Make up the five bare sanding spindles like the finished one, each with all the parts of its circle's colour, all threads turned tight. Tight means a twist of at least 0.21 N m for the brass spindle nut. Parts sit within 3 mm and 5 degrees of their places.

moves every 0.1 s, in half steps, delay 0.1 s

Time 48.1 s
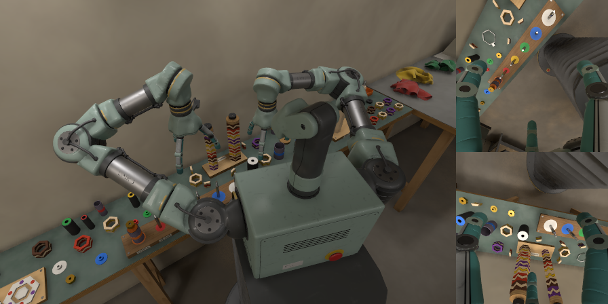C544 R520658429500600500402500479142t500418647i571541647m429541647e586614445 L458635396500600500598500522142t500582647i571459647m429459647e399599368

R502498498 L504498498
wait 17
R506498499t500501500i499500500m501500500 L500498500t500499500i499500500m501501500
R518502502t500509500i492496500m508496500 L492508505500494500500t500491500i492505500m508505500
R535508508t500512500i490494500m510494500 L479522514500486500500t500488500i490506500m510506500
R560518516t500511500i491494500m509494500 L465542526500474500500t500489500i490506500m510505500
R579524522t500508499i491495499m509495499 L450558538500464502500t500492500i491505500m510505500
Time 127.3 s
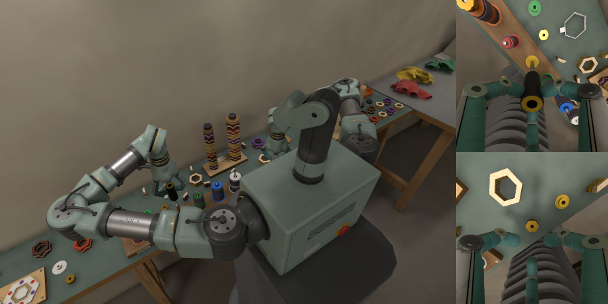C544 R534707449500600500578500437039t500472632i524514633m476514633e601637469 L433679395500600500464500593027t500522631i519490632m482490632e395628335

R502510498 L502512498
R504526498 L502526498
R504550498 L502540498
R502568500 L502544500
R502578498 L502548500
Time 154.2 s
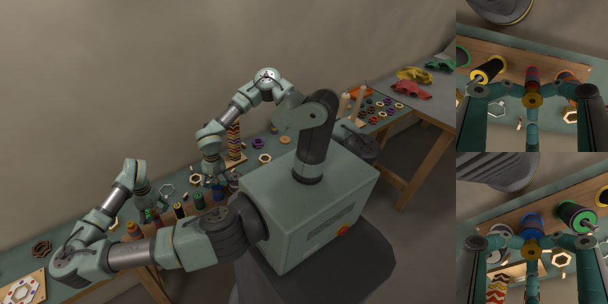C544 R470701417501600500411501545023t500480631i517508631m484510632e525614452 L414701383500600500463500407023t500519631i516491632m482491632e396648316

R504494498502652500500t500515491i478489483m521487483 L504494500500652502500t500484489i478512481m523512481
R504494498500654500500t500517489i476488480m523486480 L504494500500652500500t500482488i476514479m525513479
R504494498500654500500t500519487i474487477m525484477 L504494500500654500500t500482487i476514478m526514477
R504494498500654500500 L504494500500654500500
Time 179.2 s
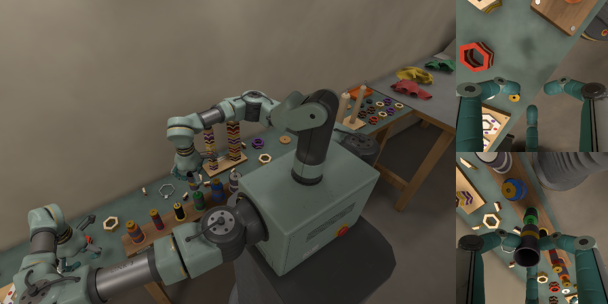C544 R451679404499600503452502412031t500474632i515508631m477513632e510628441 L360707346501600500600499502039t500528632i524486633m476487632e401633290

Rt500506497i498498499m505494497
hold
hold
hold
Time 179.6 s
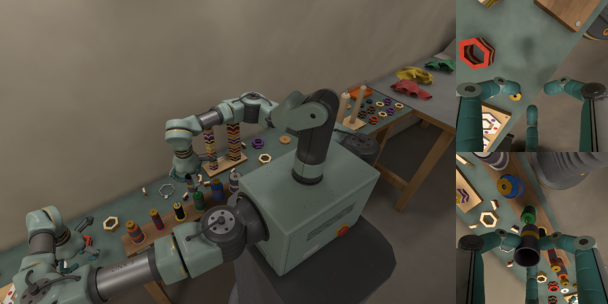C544 R450679403499600503452502412031t500474632i515508632m477513632e509629440 L359707345500600500600500503039t500528632i524486633m476487632e401633290

hold
L506494499
R506496499 L506494501
hold
hold
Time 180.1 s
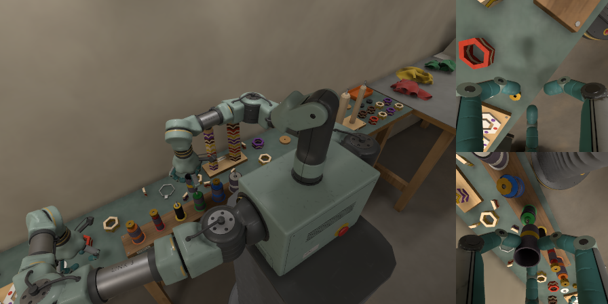C544 R450679403499600503452502412031t500474632i515508632m477513632e509629440 L360707345500600500600500503039t500528632i524486633m476487632e401633290

hold
hold
B500504500
B500514499
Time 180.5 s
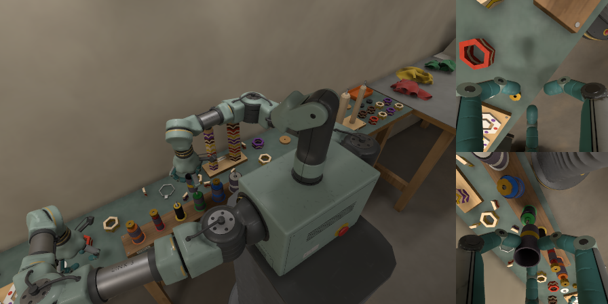C544 R450679403499600503452502412031t500474632i515508632m477513632e510629440 L360707346500600500600500503039t500528632i524486633m476487632e401633290

B500527498
B500536497
B501539497
B501535497
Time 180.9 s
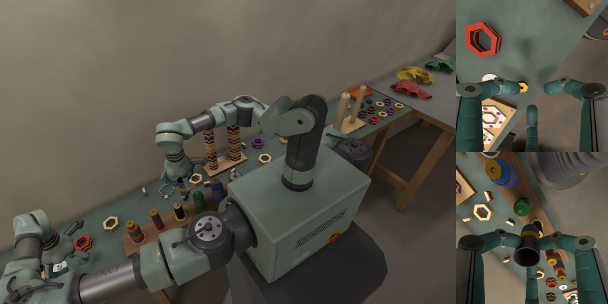C544 R441679398499600503452502412031t500474632i515508632m477513632e502629435 L350707341500600500600500502039t500528632i524486633m476487632e393633286

B500524498
R515496508
hold
hold
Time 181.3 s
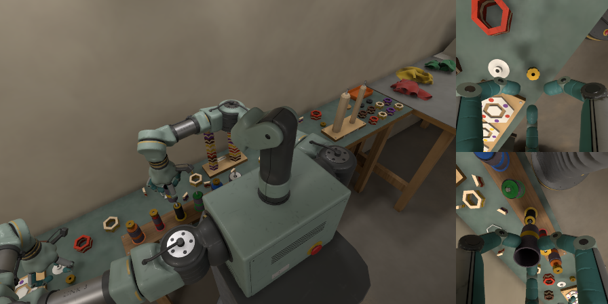C544 R433680393499600503451502413031t500474632i515508632m477513632e494629431 L342708337501600500600499502039t500528632i524486633m476487632e383633281

hold
hold
hold
hold
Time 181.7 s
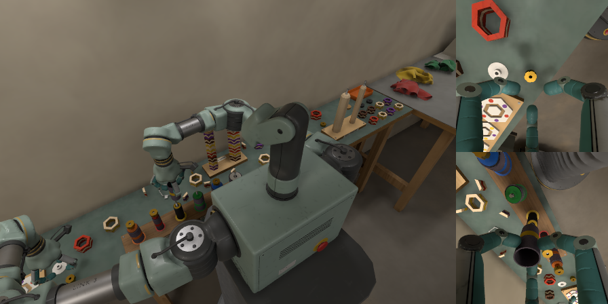C544 R435679394499600503451502413031t500474632i515508632m477513632e494629431 L343707338500600500600500502039t500528632i524486633m476487632e384633281

hold
hold
hold
hold
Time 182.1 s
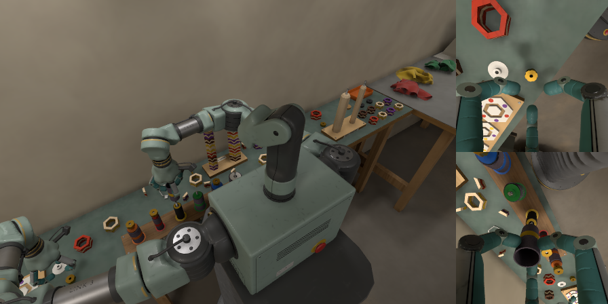C544 R435679394499600503451502413031t500474632i515508632m477513632e494629431 L343707338500600500600500502039t500528632i524486633m476487632e384633281

hold
R498512496 L498510496
R498526496 L497526494
R498546496 L497548494
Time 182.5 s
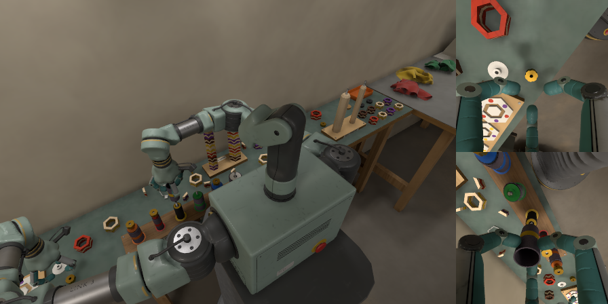C544 R434680394499600503451502413031t500474632i515508632m477513632e494629431 L343708337500600500600500502039t500528632i524486633m476487632e384633281

R500558498 L497566494
R502560500 L500576496
R504556500 L502578496
R504556500 L504564498
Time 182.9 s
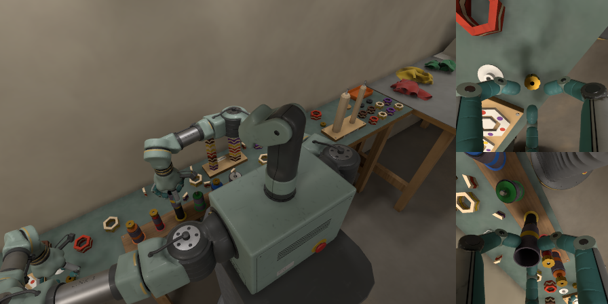C544 R434690394499600503451502413031t500474632i515508632m477513632e494635430 L342720337500600500600500502039t500528632i524486633m476487632e383635284

R504562498 L504548500t500495500i496502500m503502500
R504572498 L504526500m504502500
R502578498 Lt500495500i496502500
R502572498 Li496503500m504502500
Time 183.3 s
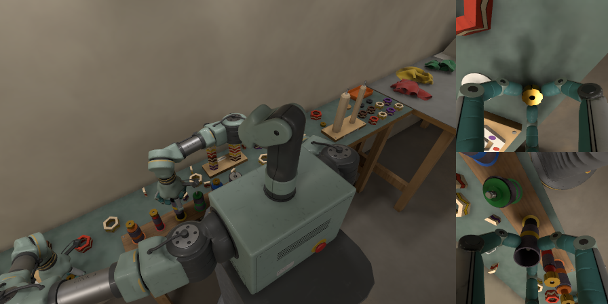C544 R434701393499600503451502413031t500474632i515508632m477513632e494643430 L342728337500600500600500502032t500523632i521488633m479488632e382638287

R504556498 Lt500498500i496503500m504502500
R504532498 Lt500498500i496503500m504502500
Lt500501500i498501499m501500500
R502502500 Lt500498498i495502496m504502497
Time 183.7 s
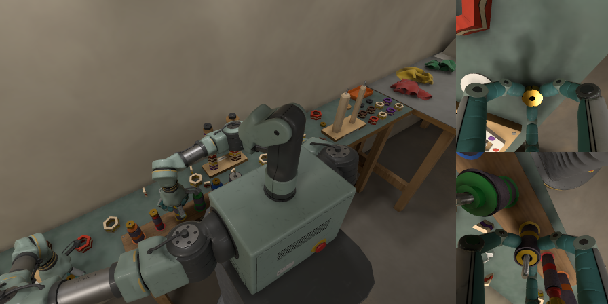C544 R434711393499600503451502413031t500474632i515508632m477513632e495650429 L342728337500600500600500502026t500522632i518490633m482490633e382638287

R502498500 L502498500t500495497i492504494m507504495
Lt500494497i492505495m508505495
hold
Rt500503498i499499499m503497498 L502486500i493504496
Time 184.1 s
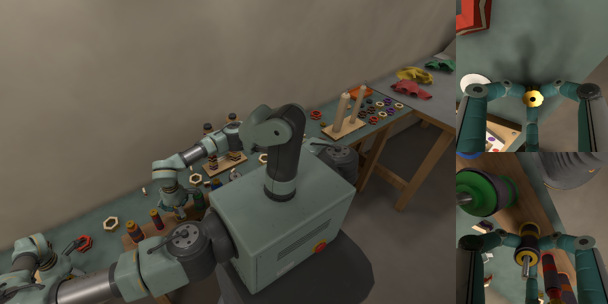C544 R434711393499600503451502413031t500474632i515508632m477513632e495650429 L342729337500600500600500502025t500521632i517490631m483490632e382638287

Rt500500499i499500500m501500500 L504468500t500496498i494503497m506503497
Rt500498500i501501500m499501500 L504442500t500497499i496503498m505502498
Rt500497500i503501500m497501500 L504416500
R504488500t500496500i504502500m496502500 L511394505500494500500t500497498i495503497m505503497
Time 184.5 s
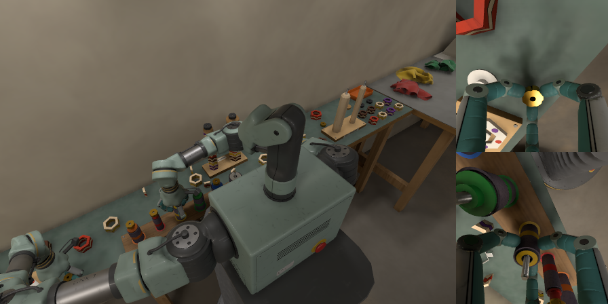C544 R434711393499600503451502413033t500472632i516509632m476514633e495650429 L342723337500600500600500501025t500521632i517490632m483490632e382637286

R504472500t500494502i511506500m493504505 L519378510500484500500t500496497i494503496m506504496
R502446500i511507502m495503504 L539376522500466500500t500495497i493504496m507504496
R502422500t500498502m499501501 L562384536500444500500m507504495
R519412506t500509499i495498500m508495496 L582406550500424500500
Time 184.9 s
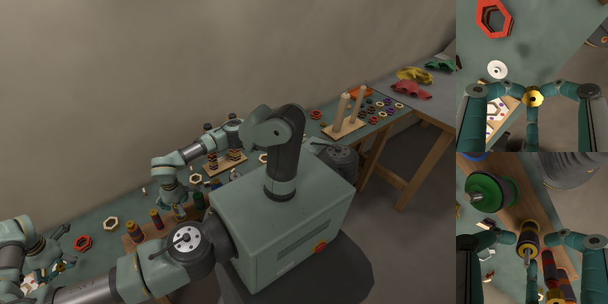C544 R433706393499600503451502413050t500466634i526515633m470518636e494648429 L345704339500600500599500513025t500521631i517490632m482491632e384633281

R545414521t500511498i494497499m510494496 L595432558500412500500
R576432538t500501498i500500498m500500499 L603458561500404500500m507504496
R600454554t500505498i495497497m505497497e576484572 L605474565500402500500
R617472560t500503500i499499500m502499499 L607486565500400498500e486494542
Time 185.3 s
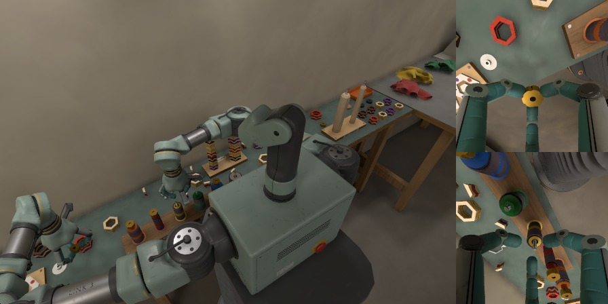C544 R441693397498600503451502413039t500473632i523514632m476514633e498639435 L361693349499600500580500560025t500521631i517491632m483491631e384631281

R621482564t500507499i495497499m506496498 L605492565500400498500e485494550
R623486561t500506498i493496497m507496497 L605494563500400498500e484494560
R623490561t500506497i492495496m508496496 L605496561500400500500e483498564
R623490561498500498500t500496502i502501502m498501502 L605494561500400500500
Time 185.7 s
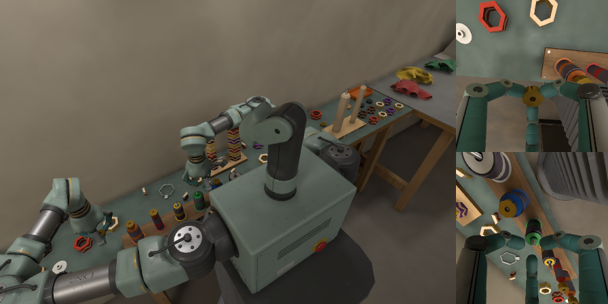C544 R461690408498600503451501413023t500481631i517510630m483510630e515638448 L378692360500600500534500594025t500521631i517491632m483491631e381631288

R621490564t500496502i504502503m496502503 L607494563500398500500
R621492564t500496502 L607494563500398500500
R621498564i502501501 L605494563500400500500
R621502564500500498500 L605494563500400500500
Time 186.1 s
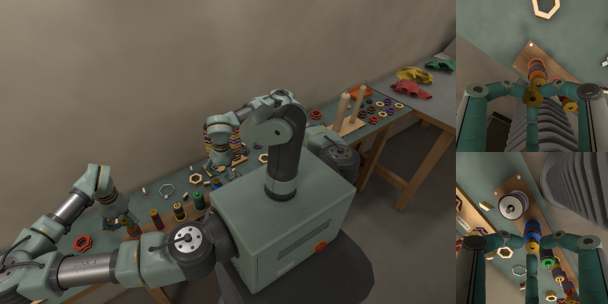C544 R482689419498600502451501413028t500478632i519511632m481511632e537638457 L396692371499600500476500597025t500521631i517491632m483491631e378631301

R621508564 L605494563502400500500
R621514564 L605494563502400500500
R621520564 L605496563500400500500
R619524564 L605496563500400498500
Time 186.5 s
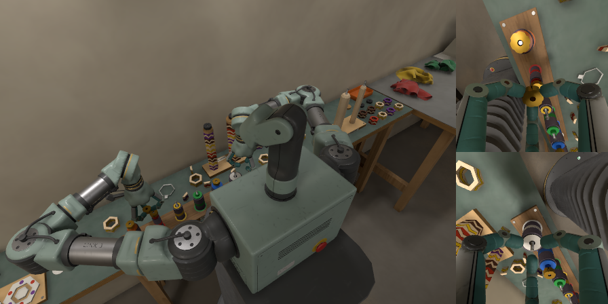C544 R502691430499600501451501413029t500477632i519511632m480511632e562638461 L414691382499600500427500568025t500521631i517491632m483491631e378634319

R618530566 L605496565500400498500
R616534566500500498500 L605494563500400500500
R613536564 L605494563500398500500
R613538564 L603494561500400500500
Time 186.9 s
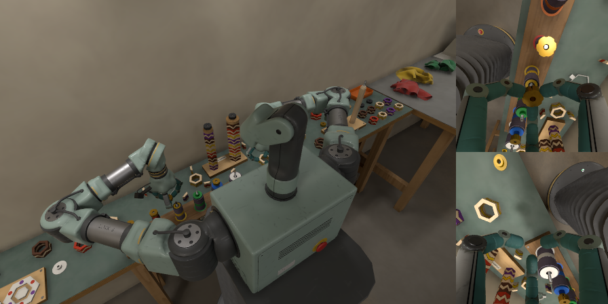C544 R522696442499600501451501413029t500477632i519511632m480511632e588639457 L431691393500600499401500517025t500521631i517491632m483491631e382640341

R613538564 L599496560502404500500i494505496
R609536561500500500500 L588496553502416500500
R600534556 L571496543502430500500
R585528547 L549496529500452500500
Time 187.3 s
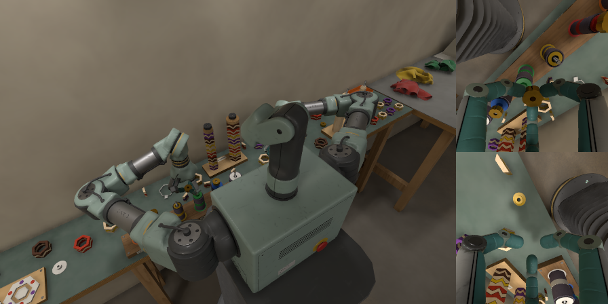C544 R541703453499600500451500413029t500477632i519511632m480511632e609639448 L448690403500600500407500464025t500521631i517491632m483491631e391646361

R566522537 L526498513500472500500
R545512525
R523506512
hold
